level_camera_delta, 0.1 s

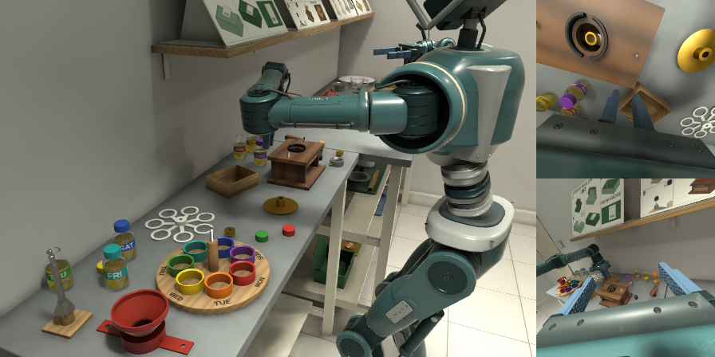R 385 190 1420, -99 7 -13, -13 4 99, 110. L 3 421 1179, -8 100 4, -33 1 -94, 24. Base. Camera 547, 0 42 91, 100 -1 0

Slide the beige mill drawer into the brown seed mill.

R500500500 L459515511500517501500 B500500500
